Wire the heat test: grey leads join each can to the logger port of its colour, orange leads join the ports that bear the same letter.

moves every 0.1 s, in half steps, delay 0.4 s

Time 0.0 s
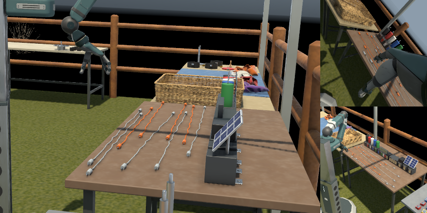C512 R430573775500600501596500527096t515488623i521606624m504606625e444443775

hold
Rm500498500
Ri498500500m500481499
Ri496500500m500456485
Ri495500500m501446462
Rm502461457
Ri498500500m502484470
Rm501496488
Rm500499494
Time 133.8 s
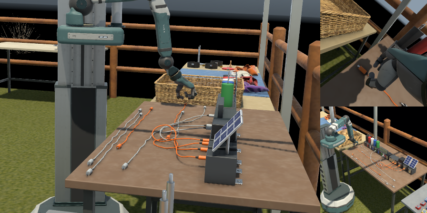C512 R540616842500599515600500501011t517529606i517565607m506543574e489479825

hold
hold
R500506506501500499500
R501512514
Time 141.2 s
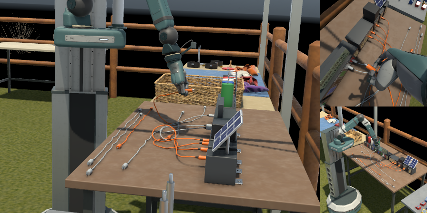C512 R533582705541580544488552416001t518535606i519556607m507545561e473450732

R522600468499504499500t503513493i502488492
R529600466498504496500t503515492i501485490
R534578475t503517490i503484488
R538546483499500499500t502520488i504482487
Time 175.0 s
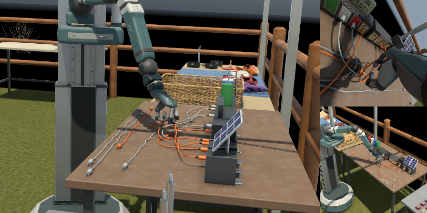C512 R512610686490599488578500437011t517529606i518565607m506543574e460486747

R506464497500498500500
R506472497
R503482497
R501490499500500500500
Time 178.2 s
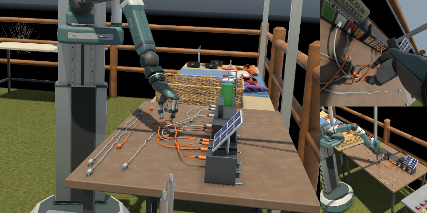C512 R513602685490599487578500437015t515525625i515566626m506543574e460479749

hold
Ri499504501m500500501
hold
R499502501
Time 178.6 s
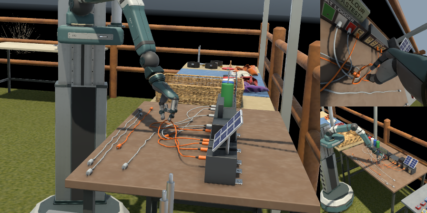C512 R513602685490599487578500437005t516532624i516559624m506543574e460480748

hold
hold
hold
hold
R499504499
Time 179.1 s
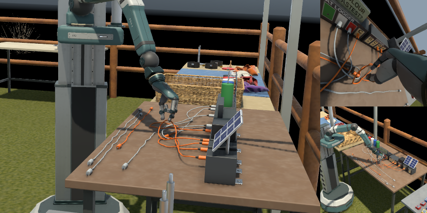C512 R513603685490599487578500437008t515530625i515563626m506543575e460480748

R499508499
R500512500
R500514500
R500516500
R500518500
R500516500
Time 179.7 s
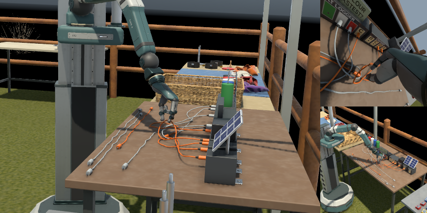C512 R513604685490599487578500437008t515530625i515563626m506543575e460481748

R500514500
R500510500
R500508500
hold
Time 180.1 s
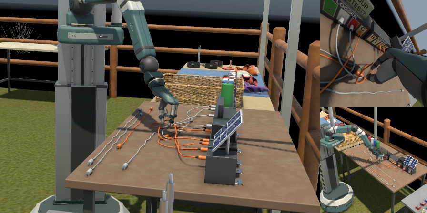C512 R513608685490599487578500437008t515530625i515563626m506543575e460484748

hold
hold
R504506504500498500500
R509514508
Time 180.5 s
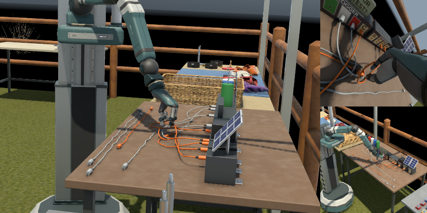C512 R513610685490599487578500437008t515530625i515563626m506543575e461486748

R512518511
R510516512501500499500
R510516512
R507516510501500499500
R504516507
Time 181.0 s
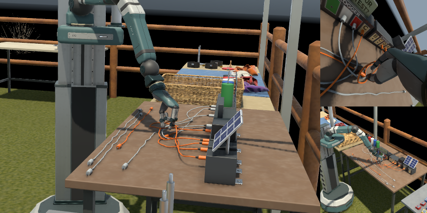C512 R514611686490599487579500438008t515530625i515563626m506543575e461488748

R499516504
R497514503
R496512502
R496510502
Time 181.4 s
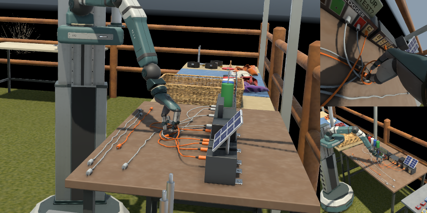C512 R516615689491599488579500438008t515530625i515563626m506543575e463491749

R496510502
R496508502
R496506502
R497506500
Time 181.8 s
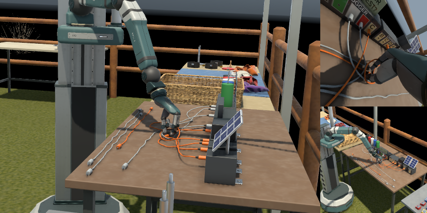C512 R516618689491599488579500438008t515530625i515563626m506543575e463493748

hold
hold
R500504500t500506500i501495500
R500506500
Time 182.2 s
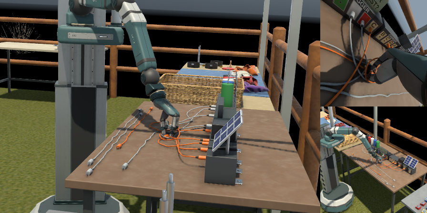C512 R515620690491599488578500438008t515530625i515563626m506543575e463494748

R500506500500502500500t500507500i501494500
Rt500507500i501494500
R500508500500500500500t500508499i500499500
Rt501513496i501489496m500500499
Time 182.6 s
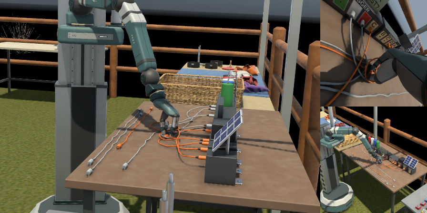C512 R515620690491599488578500438008t516530625i515562626m506543575e463495748

Rt503530487i505472487m500500497
Rt506543477i509459476
Rt507545473i510457472m500500497
Rm500500497
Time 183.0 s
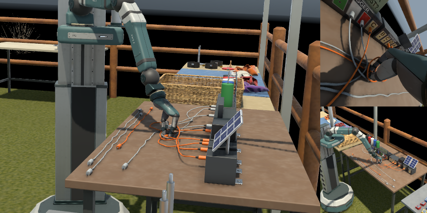C512 R515620690491599489578500438002t515534626i516558626m506543575e463495748

R499504501m500500497
R502502504m500500497
R505502510501500499500t507542476i509459474m500500497
R508502515t506537480i508463478m500500497
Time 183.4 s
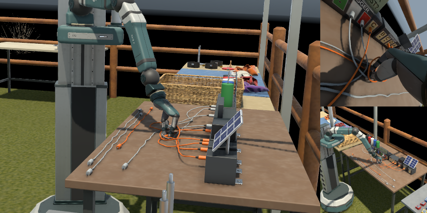C512 R515620689491599488578500438000t514536625i516556626m506544572e463495748

R506512520503500500500t508526487i505474485m500500497
R510506515503500500500t509514494i502491495m500501498
R509490514t509513494i502492496m500500499
R505486510501500499500t509515492i502490493
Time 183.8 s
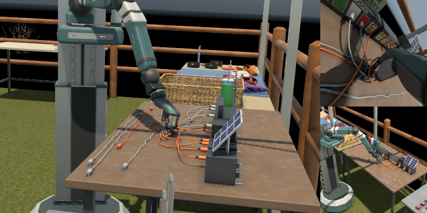C512 R516618690492599488578499438000t511544622i517550624m506544568e463493749

Rt509516491i503488491
Rt509517491i503487491
Rt509517491
Rt509518490
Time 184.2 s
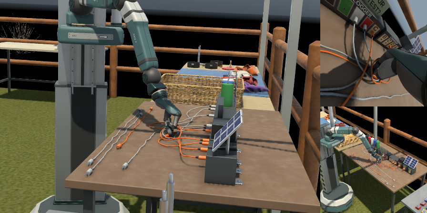C512 R517619694492599490578500438000t509553619i519538619m506545566e464493750

R499496499t509513493i502492495m500499500
R499492499t507497501i499507503m500500502
R500490497t506482506i496521507m500498505
R503492494t506479506i496524507m500499504
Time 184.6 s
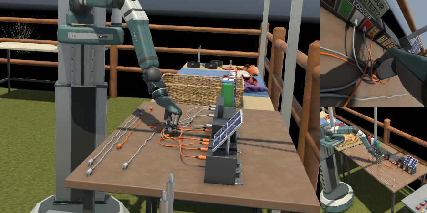C512 R518618694492599490578500438000t509554618i520537618m506545566e464492750

R508496491499500499500i495527507
R512500487i495529507m500500505
R515502484497500497500i497520503m500500502
R516502482496500496500m500500502
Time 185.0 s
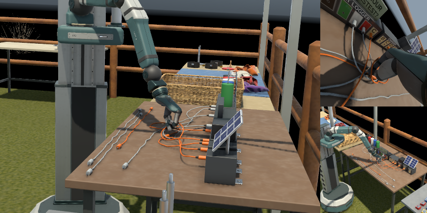C512 R518617693492599490578500438000t509551619i519541619m506544569e464491750

R514504485496500496500i499503500m500500501
R511508488497500497500i500498500
R507508493i501493499
R504510496499500499500i501490499
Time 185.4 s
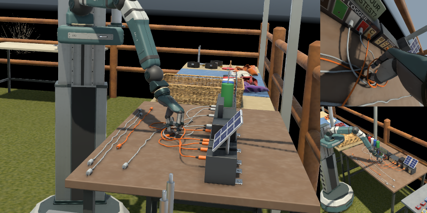C512 R521617690494599488578498438011t515532624i514572627m506544573e464493750

R504510498
R506508497i501495499
R511504494
R517502491i500499500
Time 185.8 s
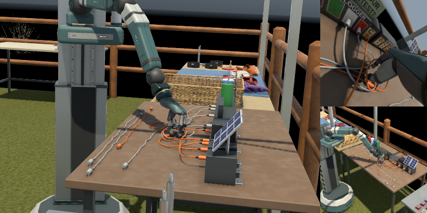C512 R523618688495599487578495438010t515531624i514569626m507543574e465496750

R525500485501500499500
R529500483
R530500482500500497500
R533500482498500496500
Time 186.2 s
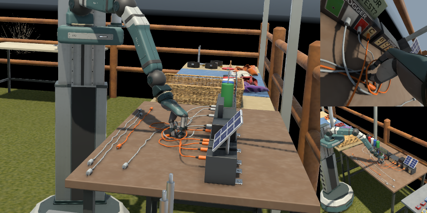C512 R525620687496599487578495438007t515531624i516562625m507543574e465499750

R533500482498500496500
R532500483497500494500
R528500485
R522498488t500501500
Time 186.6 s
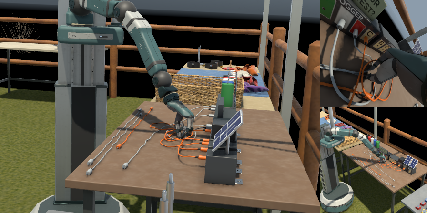C512 R531620683497599487578494438007t515531624i515562625m507543574e465505751

R515492492
R508486497
R501474499
R499462501
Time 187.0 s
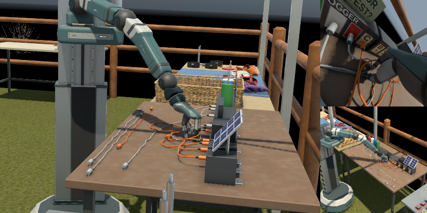C512 R538620680500599486578491438007t515531625i515562625m507543574e465514752

R494454503501500501500
R493448504503500503500
R493450504503500503500
R493456504504500504500
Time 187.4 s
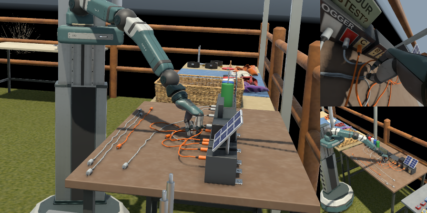C512 R539615679500599486578491438006t515532625i515562625m507543574e466513752

R494466503
R497478500
R499490499
R500496500
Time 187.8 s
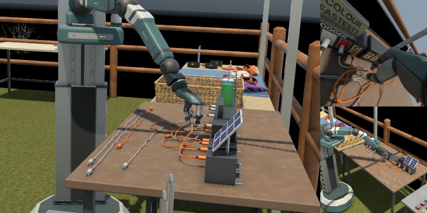C512 R538605680498599487578493438006t515532624i515562625m507543574e466500751

hold
hold
R483500503499500501500t500498500i500502500
R466498507500500503500t500497500
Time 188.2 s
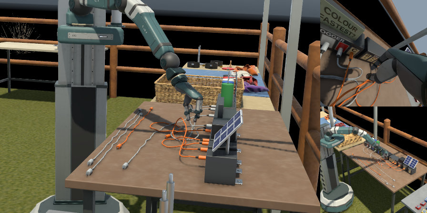C512 R537601680497599488578495437006t515532624i515562625m507543574e466495751

R451496512500498506500i500502500
R438500514499498507500
R427514517500498508500
R426530518500498508500
R443554515500500506500
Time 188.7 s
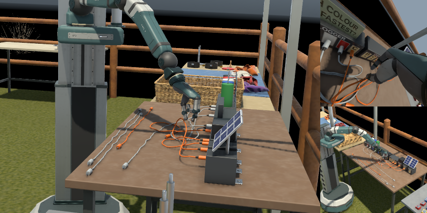C512 R534601681496599488578495437008t515530625i515563625m507543574e465491751

R462570508
R479560505500502500500
R490540502
R496526502
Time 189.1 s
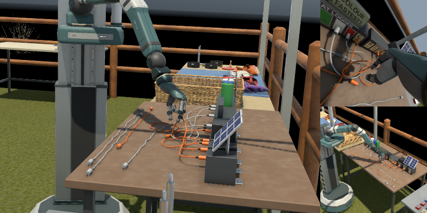C512 R519603685491599487579499439010t515529625i515564625m506543574e462484749

R497522503
R501516501
R503512506
R503504508
